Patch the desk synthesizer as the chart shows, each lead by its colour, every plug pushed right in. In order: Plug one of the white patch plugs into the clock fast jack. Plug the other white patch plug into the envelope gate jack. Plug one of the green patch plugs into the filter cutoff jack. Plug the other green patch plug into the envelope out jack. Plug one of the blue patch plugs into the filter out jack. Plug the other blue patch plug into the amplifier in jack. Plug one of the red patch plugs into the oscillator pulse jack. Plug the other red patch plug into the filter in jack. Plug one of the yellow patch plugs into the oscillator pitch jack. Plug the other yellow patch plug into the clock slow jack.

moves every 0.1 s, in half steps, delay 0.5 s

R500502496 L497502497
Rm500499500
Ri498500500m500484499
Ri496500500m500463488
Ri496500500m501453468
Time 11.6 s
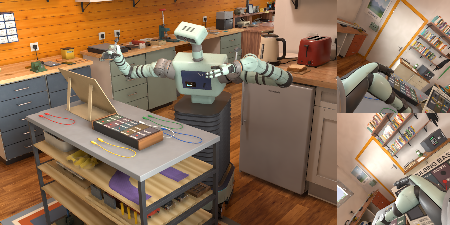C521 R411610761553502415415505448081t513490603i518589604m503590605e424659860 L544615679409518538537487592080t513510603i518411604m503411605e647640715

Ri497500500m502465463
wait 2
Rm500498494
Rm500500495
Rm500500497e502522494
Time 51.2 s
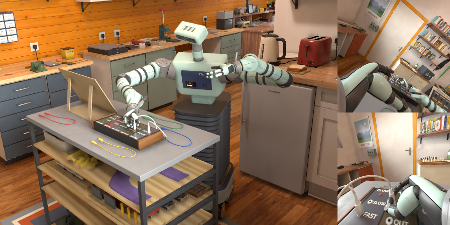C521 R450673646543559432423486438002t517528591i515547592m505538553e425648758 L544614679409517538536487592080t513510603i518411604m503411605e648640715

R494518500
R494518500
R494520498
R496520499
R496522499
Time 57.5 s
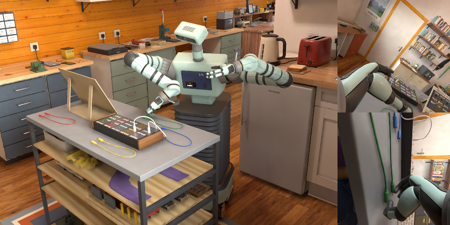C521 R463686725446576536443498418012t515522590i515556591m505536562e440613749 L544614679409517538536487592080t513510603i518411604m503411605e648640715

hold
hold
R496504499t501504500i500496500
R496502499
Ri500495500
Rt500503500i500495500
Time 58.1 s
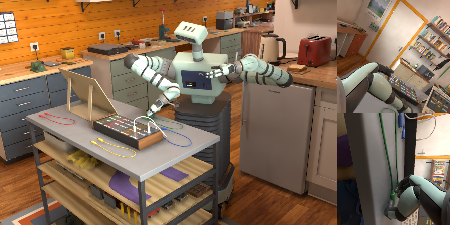C521 R463689725447577536443499418011t514523590i515556591m505536562e440616748 L544614679409517538536487592080t513510603i518411604m503411605e648640715

Ri501495500
Ri501495500
Rt500498500i500499500
R499502497t501504498i501495497m500500499
R499494497t502510495i502491494m500500497
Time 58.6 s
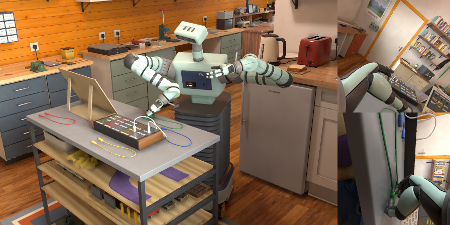C521 R463689725447577536443499418006t515526590i515552591m505536562e440616748 L544614679409517538536487592080t513510603i518411604m503411605e648640715

R499484497501500498500t502514493i503488492
R497464497499500497500t501509495i501492495m500500497
R497444497496502494500t501507497i501494498m500500497e490452530
R495424496490506483500t500508497e470446553
R490414492482508474500t500509496i501492497m500500497e455452570
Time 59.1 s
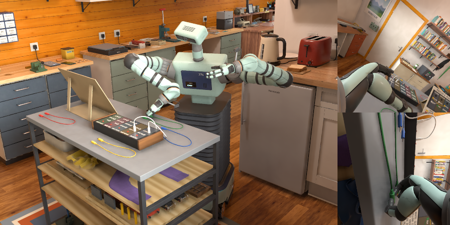C521 R463689725447577536443499418003t515527590i516548591m505536561e440616748 L544615679409517538536487592080t513510603i518411604m503411605e648640715

R484418487479510472500t501511495i501491495e452464573
R478428479479512472500t502512494i502489494m500500498
R475438471479510472500t502513492i503488492m500500498
R470448467477510471500t502509495i502491495
R465454463477510471500t501508496i501493496m500501498
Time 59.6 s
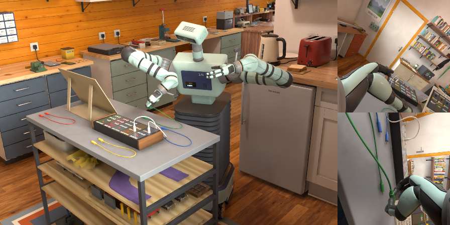C521 R463673724455583532441499419002t515528590i516548591m505536557e436608755 L544614679409517538537487592080t513510603i518411604m503411605e648640715

R464460460476510473500t501507496
R465466458474510474500t501509495i502492495m500501499
R464470456474510474500t501510495i502491495
R462476455474510474500t501512494i502489494
R462480455474510474500t502513493i502488492
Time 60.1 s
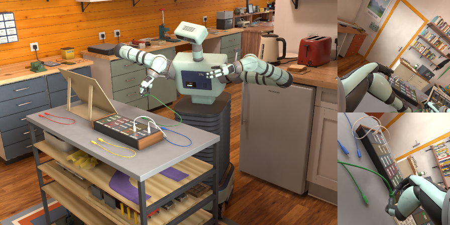C521 R458655717482597516433500426002t515528590i516548592m505537554e424605772 L544615679409517538536487592080t513510603i518411604m503411605e648640715

R460486454471510476500t502514492i501487491
R459492451471512476500i502487491
R458498449471512476500
R458504449470510477500i502487492
R458514449470510477500
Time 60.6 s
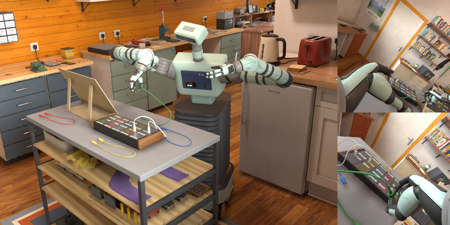C521 R449646705507599492426500433002t514528590i517547592m505538552e417610781 L544614679409517538536487592080t513510603i518411604m503411605e648640715

R459522447468510477500
R462536448468510479500
R470552451468512479500
R481570460468512479500
R492584471469510481500
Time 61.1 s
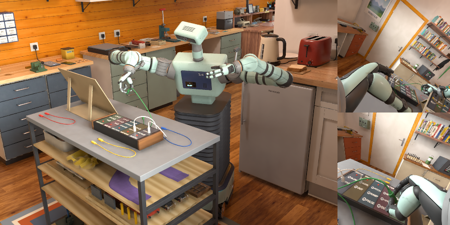C521 R438644691526590465420500440002t514528590i516547591m505538552e413616785 L544614679409517538536487592080t513510603i518411604m503411605e648640715

R501584481474508485500
R504574489481506488500
R505552493t503512494i502489493
R502532494t502508497i501493496
R500518496t502505498i501495497
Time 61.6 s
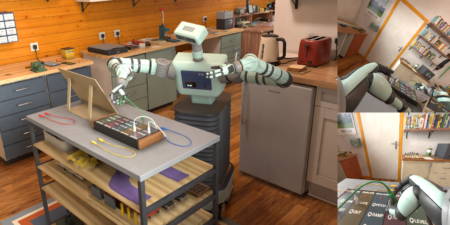C521 R431655679537569438414500449001t514528590i516547591m505538552e410627786 L544614679409517538536487592080t513510603i518411604m503411605e648640715

hold
hold
Rt501506497
hold
hold
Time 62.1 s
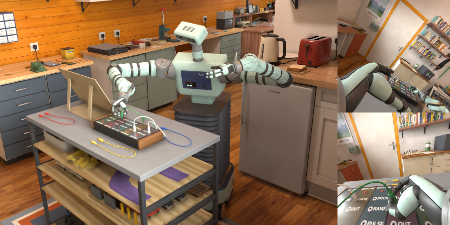C521 R432669676539559429412501452002t515528590i516547591m505538552e409638785 L544614679409517538536487592080t513510603i518411604m503411605e648640715

R502510490
R501518486
R500516489
R500512494
R499510497
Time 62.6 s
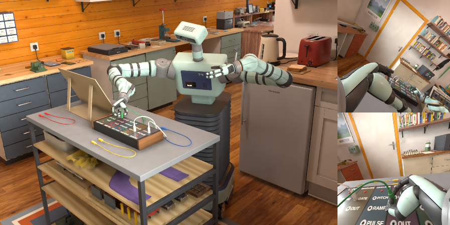C521 R432669676539559429412501452002t515528590i516547591m505538552e409638785 L544614679409517538536487592080t513510603i518411604m503411605e648640715

R499510497
R497510497
R497512497499500502500
R497510501497500507500t501508497i501493496
R497508503495500513500t501509496i501492496
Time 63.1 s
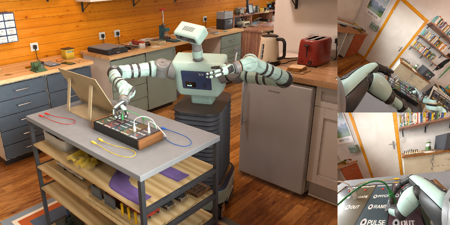C521 R432672675539559429412501452002t515528590i516548591m505538552e409640783 L544614679409517538536487592080t513510603i518411604m503411605e648640715

R494508504495500517500t501511495i501490494
R494508504495500517500t500512494i501489493e495494513
R495508502497502512500t500514493i501488492
Ri502487492
Rt499514492
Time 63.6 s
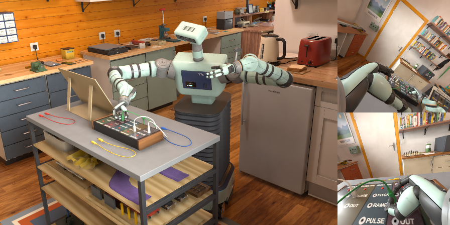C521 R432673675537559428412496452002t516528590i517547591m505538552e409642784 L544614679409517538536487592080t513510603i518411604m503411605e648640715

hold
hold
hold
Rt500518489i504484489
hold
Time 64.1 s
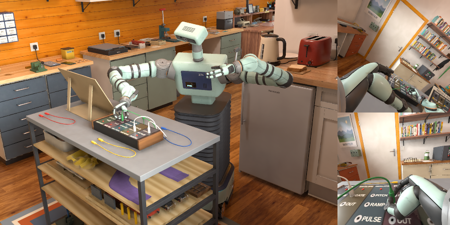C521 R432673676530561426413486453002t518528590i515547591m505538552e409642784 L544614679409517538536487592080t513510603i518411604m503411605e648640715

R498510499t500520488i504482488
R498512499
R497514501
R496516500
R496516500
R497518501
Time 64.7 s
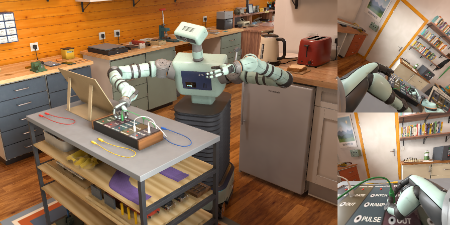C521 R431673676530561426413486453002t518528590i515547591m505538552e409642784 L544614679409517538536487592080t513510603i518411604m503411605e648640715

R497520501
R498520499
R498522499
R498522499
R498524499t496518488i504481487
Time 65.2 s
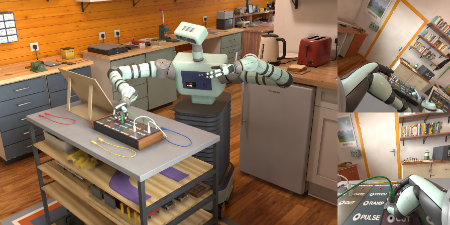C521 R431674676530560426413486453001t519529591i516548591m505538552e409643784 L544614679409517538536487592080t513510603i518411604m503411605e648640715

R498520499
R498522499
R496526499t498519488
hold
hold
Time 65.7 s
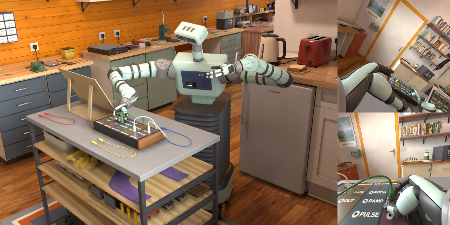C521 R431676676530561426413485453001t520530590i516548592m505538552e409644784 L544615679409517538536487592080t513510603i518411604m503411605e647640715

hold
R499512497501500498500t498510495i502489494
R500502496500500500500t499500500i500499500
R500500496t500499500i500501500
R498498499t500498500i500502500
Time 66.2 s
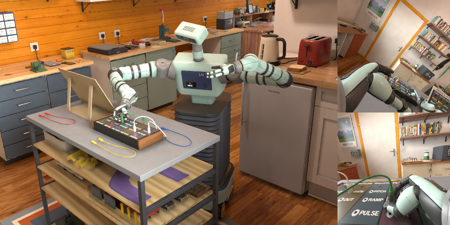C521 R431677676530560426413485453000t521530590i516548592m505538552e409644784 L545614679409517538536487592080t513510603i518411604m503411605e647640715

R492492516t500498500i500502500
R484478535t500498500i500502500
R479454548506502502500t498494501i500507500m500499504
R478434551513506505500t496495501i499506500m500500505
R483428543522510509500t495497500m500500506
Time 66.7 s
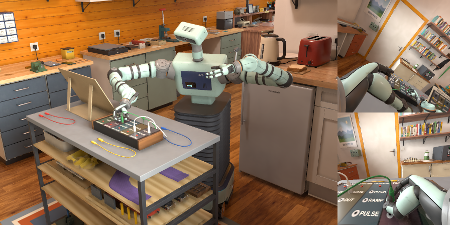C521 R431676676530560426413485453003t520528590i515549592m505538552e409644784 L544614679409517538536487592080t513510603i518411604m503411605e647640715

R493432529532514513500m500500505e506434513
R509440514536516512500m500500504
R526448504537514510500t499500500m500499503
R540464492537514510500
R548476482536514512500m500500501
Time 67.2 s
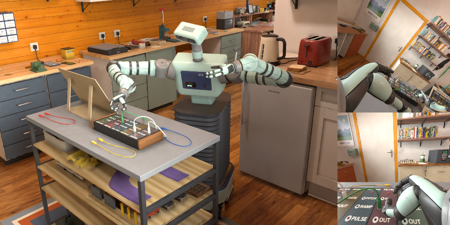C521 R427664688525565429412485455011t518523591i515556592m505537556e407635794 L544614679409517538537487592080t513510603i518411604m503411605e648640715

R553488486536514512500
R555496496537514510500
R550506509537514510500
R543514521538514508500
R533522530536514508500
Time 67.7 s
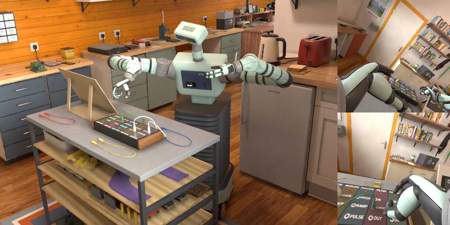C521 R432650691509586451408489464011t515523590i514556592m505536562e411624785 L544614679409517538536487592080t513510603i518411604m503411605e648640715

R526526536536512508500e539444483
R521528539536512506500e542434491
R519528540537514504500e549432491
R516530541539514505500e550438492
R515534543540514503500e551446490
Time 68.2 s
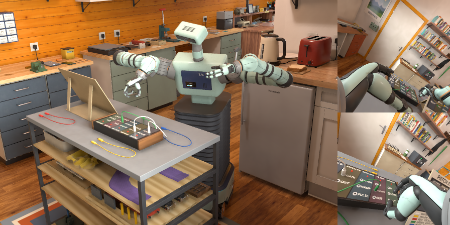C521 R445651695497598482404492473012t515523590i514557592m505537562e422615767 L544614679409517538536487592080t513510603i518411604m503411605e648640715

R516540541538512502500e552454488
R514544540536512501500e556462483
R512558535537512500500e555480475
R509566525537512500500
R504566512530510501500
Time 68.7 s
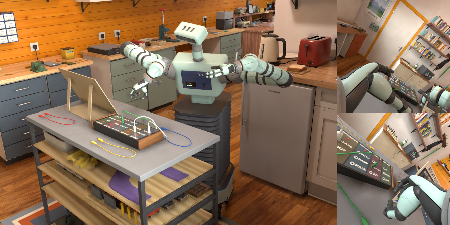C521 R451658708491598517402494482012t515523590i514557592m505537562e434601762 L544615679409517538536487592080t513510603i518411604m503411605e648640715

R499562502520506499500
R498548499511502500500
R499530497503500499500
R499516497
hold
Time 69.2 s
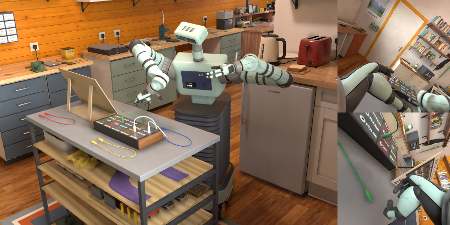C521 R456672718494587549400498492012t515523590i514557592m505537562e448597753 L544614679409517538536487592080t513510603i518411604m503411605e648640715

R498504499500500500500
hold
hold
R496518494
R494534493
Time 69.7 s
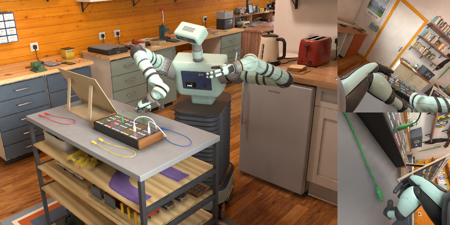C521 R456680719495583555400498493012t515523590i514557592m505537562e450603748 L544614679409517538536487592080t513510603i518411604m503411605e648640715

R493540495
R495538496500498500500
R497530497
R499520497
hold
hold
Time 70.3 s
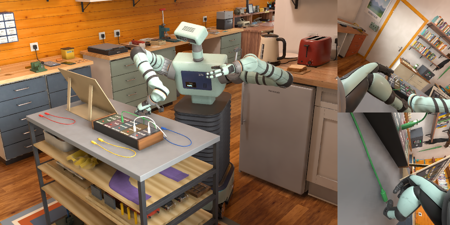C521 R455685718495583556400498494012t515523590i514557592m505537562e450606746 L544614679409517538536487592080t513510603i518411604m503411605e648640715

Rt500499500
Ri500500499
Rt500499501
hold
hold
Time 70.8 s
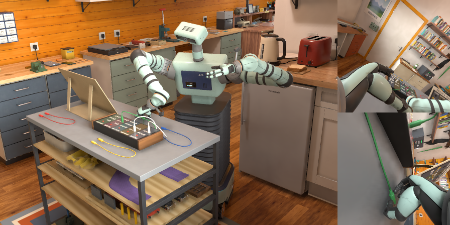C521 R455689718494583555400498493012t514523590i514557592m505537562e450610745 L544614679409517538536487592080t513510603i518411604m503411605e648640715

R497502501t501504501i501496501
R497500503
Rt501504500i501495500
Ri500495500
Rt500502500i500495500
Ri500495500
Ri500499500
R497502497t500503497i501495497m500500499
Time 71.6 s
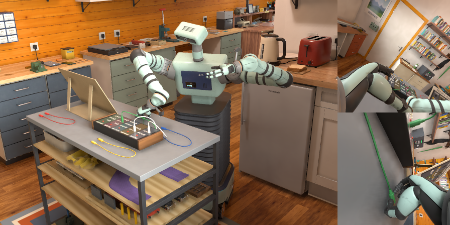C521 R455689719494583555400498493007t515526591i515553592m505537562e450609745 L544614679409517538536487592080t513510603i518411604m503411605e648640715

R498496495t501509494i502490493m500500497
R498486493t502513492i503486491e496482511
R500466496498500499500i503487492m500500497e495470517
R498446495494500500500t501515493i503486492m500500497
R495424491483500500500t501515492
